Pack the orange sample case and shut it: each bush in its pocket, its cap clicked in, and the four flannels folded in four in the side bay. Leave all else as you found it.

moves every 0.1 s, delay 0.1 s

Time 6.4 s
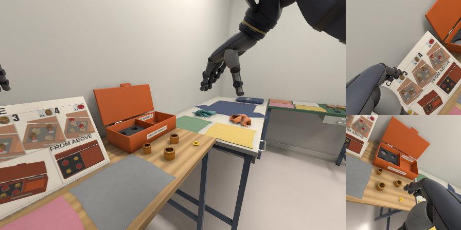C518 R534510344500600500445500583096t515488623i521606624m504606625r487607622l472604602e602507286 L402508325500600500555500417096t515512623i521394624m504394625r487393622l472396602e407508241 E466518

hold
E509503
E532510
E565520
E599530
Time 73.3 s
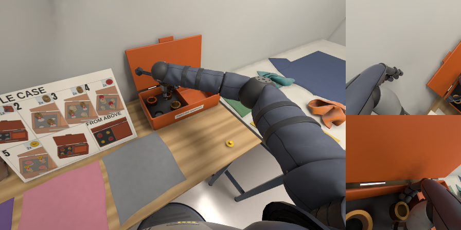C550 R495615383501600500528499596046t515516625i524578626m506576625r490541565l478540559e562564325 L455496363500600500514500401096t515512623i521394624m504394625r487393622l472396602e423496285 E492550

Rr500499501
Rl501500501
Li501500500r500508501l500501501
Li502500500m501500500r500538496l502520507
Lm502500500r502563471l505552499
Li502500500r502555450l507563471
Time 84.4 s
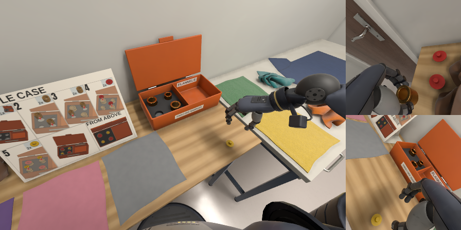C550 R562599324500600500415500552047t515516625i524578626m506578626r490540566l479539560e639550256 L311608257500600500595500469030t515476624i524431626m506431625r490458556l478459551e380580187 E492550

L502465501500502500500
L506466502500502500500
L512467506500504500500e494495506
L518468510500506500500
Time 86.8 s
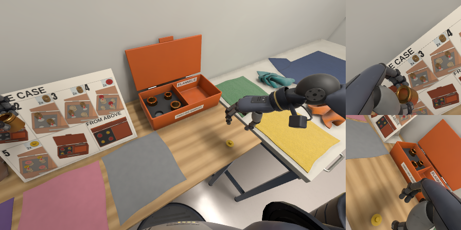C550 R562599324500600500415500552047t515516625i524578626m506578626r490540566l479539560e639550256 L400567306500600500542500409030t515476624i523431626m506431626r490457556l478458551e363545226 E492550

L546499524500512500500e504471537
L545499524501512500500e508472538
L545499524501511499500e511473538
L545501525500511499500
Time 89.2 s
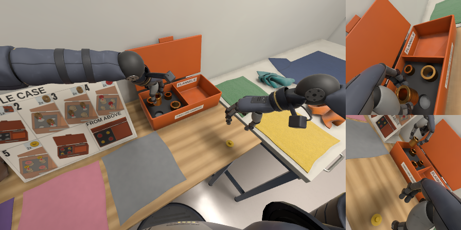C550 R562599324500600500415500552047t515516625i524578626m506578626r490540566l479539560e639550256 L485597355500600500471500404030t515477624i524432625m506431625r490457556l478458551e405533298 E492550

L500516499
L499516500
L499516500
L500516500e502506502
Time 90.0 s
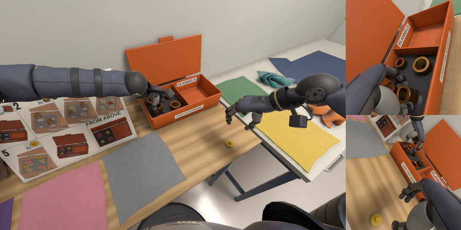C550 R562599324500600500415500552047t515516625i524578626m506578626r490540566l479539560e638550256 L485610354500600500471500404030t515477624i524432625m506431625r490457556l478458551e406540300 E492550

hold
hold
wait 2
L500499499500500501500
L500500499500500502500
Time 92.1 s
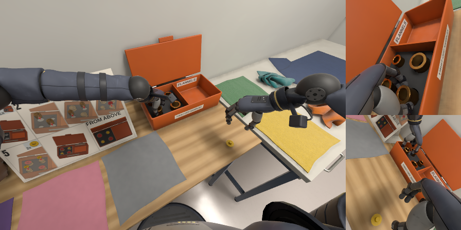C550 R562599324500600500415500552047t515516625i524578626m506578626r490540566l479539560e639550256 L485613354497600500471499404030t515477624i524432625m506431625r490457556l478458551e407541301 E492550

hold
L500500500
hold
hold
L500500499
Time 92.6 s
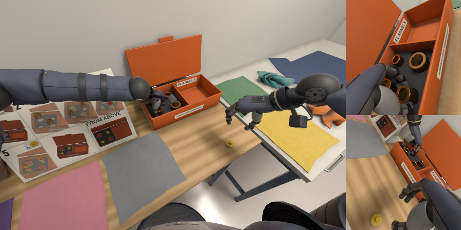C550 R562599324500600500415500552047t515516625i524578626m506578626r490540566l479539560e639550256 L485614354497600500471499404030t515477624i524432625m506431625r490457556l478458551e408542301 E492550

L500502499
L500503500
L500503500
hold
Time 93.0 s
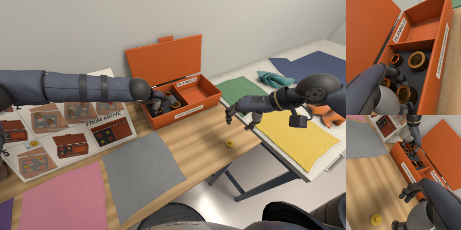C550 R562599324500600500415500552047t515516625i524578626m506578626r490540566l479539560e639550256 L485615354497600500471499404030t515477624i524432625m506431625r490457556l478458551e408543301 E492550

hold
hold
Lt501491498i499504499m500504498
Lt500499500i500501500m500501500
L500500500t500502500i500499500m500499500
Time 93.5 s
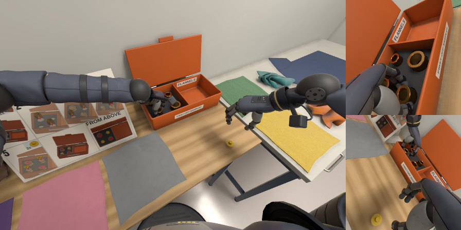C550 R562599324500600500415500552047t515516625i524578626m506578626r490540566l479539560e639550256 L485615354497600500471499404031t515477624i524431625m506431625r490457556l478458551e408543301 E492550

Lt500503500i500497500m500497500
Lt500503500i500496500m500496500
Lt500506500i500493500m500493500r500501502l500501501
Lt500504500r500503503l501503503
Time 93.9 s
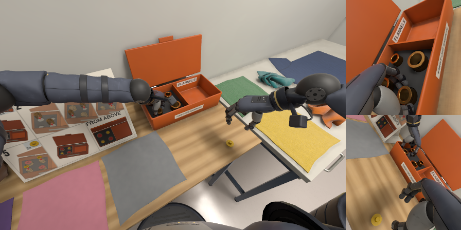C550 R562599324500600500415500552047t515516625i524578626m506578626r490540566l479539560e639550256 L485615354497600500471499404040t515482624i524427625m507426626r490458556l478459551e408543302 E492550

Lr500502506l501502505
Lr500501504
Lr500500503
Lr500500502l500499503
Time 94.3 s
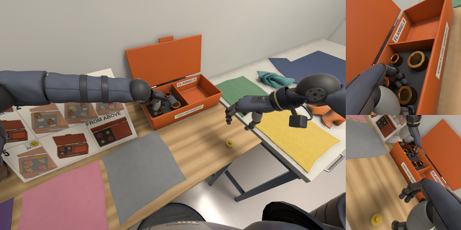C550 R562599324500600500415500552047t515516625i524578626m506578626r490540566l479539560e639550256 L485615354497600500471499404046t515484624i524423625m507423625r490460562l479461556e408543302 E492550

hold
Lr500500502l500500503
Lr500500502
hold
L500495500r500500502
L500488500
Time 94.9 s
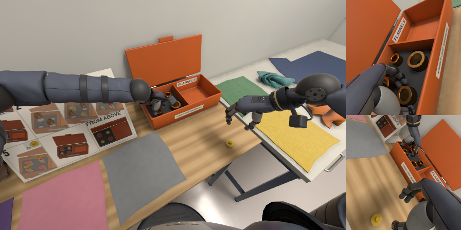C550 R562599324500600500415500552047t515516625i524578626m506578626r490540566l479539560e639550256 L485615354497600500471499404046t515484624i524423625m507423625r491460565l479461559e408542301 E492550

L500481500e497487497
L500475499500500499500e497483496
L499471500e496483495
L499471500500500499500e496486495
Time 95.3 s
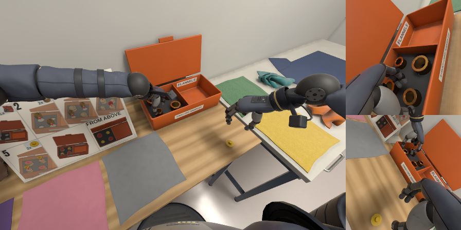C550 R562599324500600500415500552047t515516625i524578626m506578626r490540566l479539560e639550256 L485607354498600500471499404046t515484624i524423625m507423625r491460566l479461559e407537300 E492550

L499472500e497485495
L499471499500500499500e496485494
L495472497500499499500e493486492
L489473493500497499500e489486489
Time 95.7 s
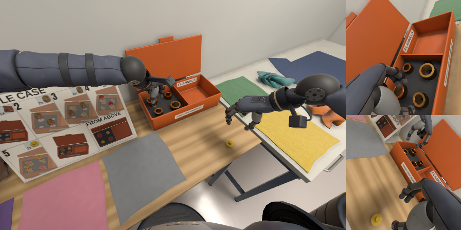C550 R562599324500600500415500552047t515516625i524578626m506578626r490540566l479539560e639550256 L485595354499600500471500404046t515484624i524423625m507423625r491460566l479461559e404531297 E492550

L481475489500495499500
L471478483500494500500
L464479479499492500500
L461479477499491500500
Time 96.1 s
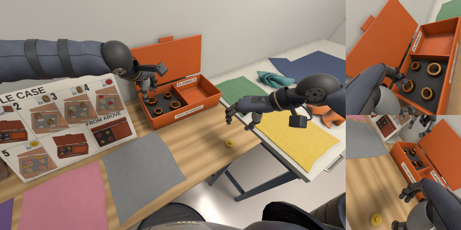C550 R562599324500600500415500552047t515516625i524578626m506578626r490540566l479539560e638550256 L475584348500600500479500402046t515484624i524423625m507423625r491460566l479461559e395526289 E492550

L460479476500491500500e470490467
L459479475500491500500e471491464
L458480475499490500500
L458482475499490501500
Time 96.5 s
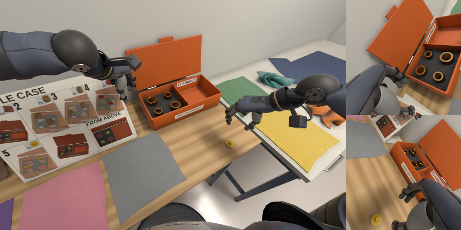C550 R562599324500600500415500552047t515516625i524578626m506578626r490540566l479539560e639550256 L458576338501600501492501400046t515484624i524423625m507423625r491460566l479461559e382523274 E492550

L457485476499490501500
L456487476499490500500
L455489475499490500500e477510457
L455492475500490501500e480512457
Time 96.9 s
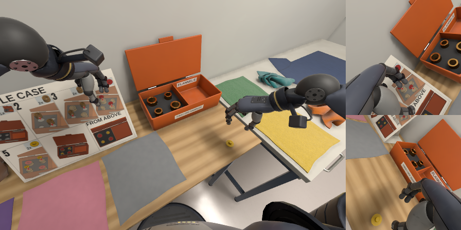C550 R562599324500600500415500552047t515516625i524578626m506578626r490540566l479539560e639550256 L440569328501600500507500400046t515484624i524423625m507423625r491460566l479461559e372527257 E492550

L455494475500490501500e482517458
L454497475499489501500e484521458
L454499475499489500500
L454500475499490500500
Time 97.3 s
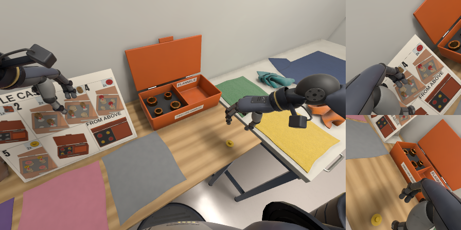C550 R562599324500600500415500552047t515516625i524578626m506578626r490540566l479539560e639550256 L421567317500600500522500403046t515484624i524423625m507423625r491460566l479461559e365536238 E492550

L454499476500490500500
L454500476500489501500
L454500476499489501500
L454500475499490501500
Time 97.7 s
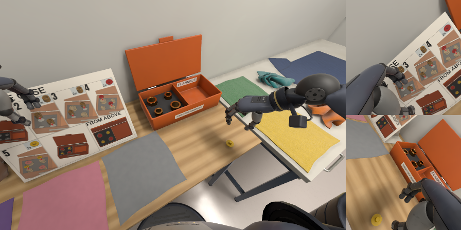C550 R562599324500600500415500552047t515516625i524578626m506578626r490540566l479539560e639550256 L401567307500600500537500407046t515484624i524423625m507423625r491460566l479461559e363548222 E492550

L454500475500490501500
L454500476500489500500e506526472
L454501476499489500500e507524478
L454502477499490500500e508522479
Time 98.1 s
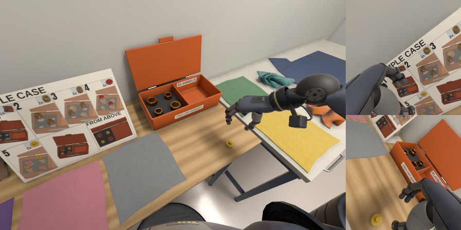C550 R562599324500600500415500552047t515516625i524578626m506578626r490540566l479539560e639550256 L382567296501600501551500414046t515484624i524423625m507423625r491460566l479461559e365560209 E492550

R500500500 L454505479500491501500e509519480
L453507480500491501500e508518481
L453510481500492501500e508516485
L453512483500493501500e508513487
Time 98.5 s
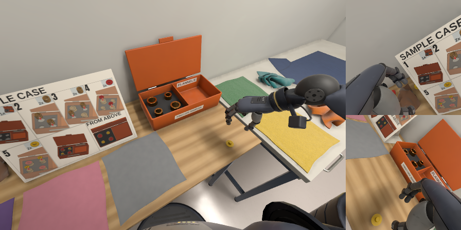C550 R562599324500600500415500552047t515516625i524578626m506578626r490540566l479539560e639550256 L362569287501600500562500422046t515484624i524423625m507423625r491460566l479461559e369567201 E492550

L453514486500494501500e508510487
L453518487500495500500e507507488
L454520488500495500500e505506492
L454521490500495501500e503505496
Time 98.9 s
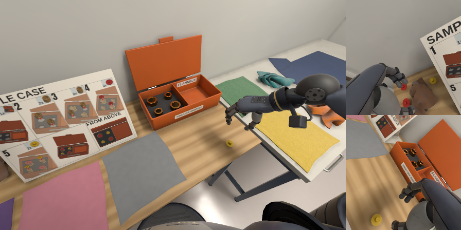C550 R562599324500600500415500552047t515516625i524578626m506578626r490540566l479539560e639550256 L341576281501600500568499427046t515484624i524423625m507423625r491460566l479461559e372571196 E492550

L455521491500496501500e502503497
L456522491500496501500e501501499
L460522492500497501500e500501501
L468523494500497501500
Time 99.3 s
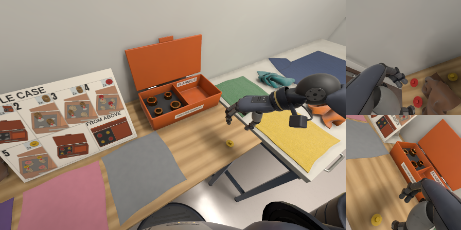C550 R562599324500600500415500552047t515516625i524578626m506578626r490540566l479539560e639550256 L322586277501600500573499431046t515484624i524423625m507423625r491460566l479461559e372572196 E492550

L478524496
L486525498
L492527499
L497528499501499500500
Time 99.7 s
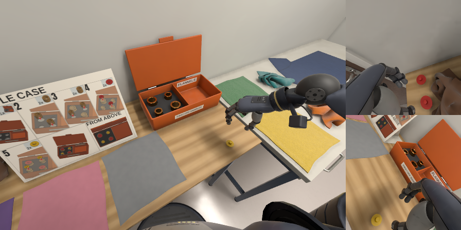C550 R562599324500600500415500552047t515516625i524578626m506578626r490540566l479539560e639550256 L314596275500600499574499433046t515484624i524423625m507423625r491460566l479461559e373573195 E492550

L499528500e505509495
L500529500e505509496
L500528500e504507497
L500528500e504506497
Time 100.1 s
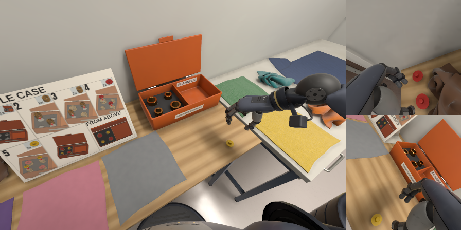C550 R562599324500600500415500552047t515516625i524578626m506578626r490540566l479539560e639550256 L313608275500600500575500433046t515484624i524423625m507423625r491460566l479461559e375576193 E492550

L500526500e503506498
L500522500
L500515500
hold
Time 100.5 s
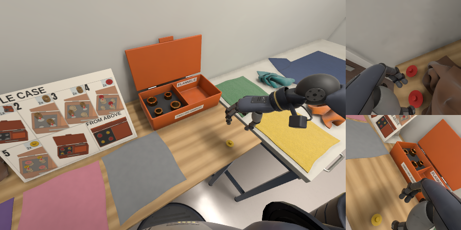C550 R562599324500600500415500552047t515516625i524578626m506578626r490540566l479539560e639550256 L313619275500600500575500433046t515484624i524423625m507423625r491460566l479461559e376577193 E492550

hold
hold
hold
L500505500t500496500i500504500m500505500
L500509500t500490500i500505500
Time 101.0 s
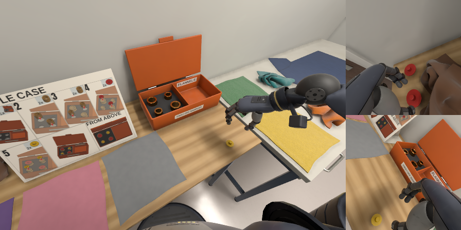C550 R562599324500600500415500552047t515516625i524578626m506578626r490540566l479539560e639550256 L313620275500600500575500433046t515484624i524423625m507423625r491460566l479461559e376577192 E492550

L500512500t500495500i500505500m500505500
L499512500t500496500i500505500m500505500
L499511500t500496500i500505500m500505500
L500510500t500497500i500501500m500501500
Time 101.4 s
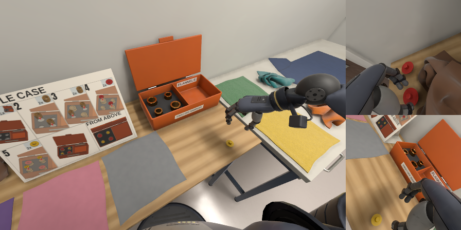C550 R562599324500600500415500552047t515516625i524578626m506578626r490540566l479539560e639550256 L313625275500600500575500434033t515477624i524430625m506429626r491460566l479461559e376578192 E492550

Lt500491498i499503499m500504498r500500498l500500499
L500502500t500498500i500501500m500502500r499500500l500501500
Lt500493498i499505499m500505499r500500499l500500499
Lt500501500i500499500m500500501r500500501l500500501
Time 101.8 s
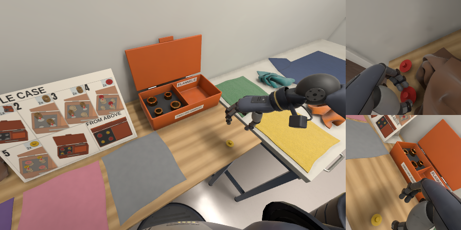C550 R562599324500600500415500552047t515516625i524578626m506578626r490540566l479539560e639550256 L313627275500600500575500434023t515471624i524433625m506433625r490460565l478461559e376578192 E492550

Lt500503500i500500501r500500501
hold
Lt500499501i500502500m500504500
Li500506500m500505500
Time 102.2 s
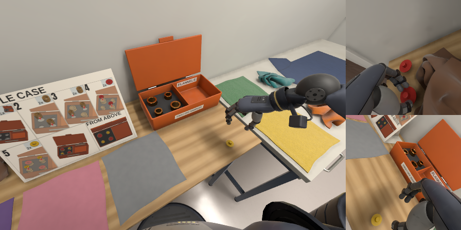C550 R562599324500600500415500552047t515516625i524578626m506578626r490540566l479539560e639550256 L313627275500600500575500434024t515473624i524433626m506434625r490460566l478461560e376578193 E492550

Li500506500m500505500
Lt500496500i500505500m500505500
Lt500496500i500506500m500505500
Lt500496500i500506500m500505500
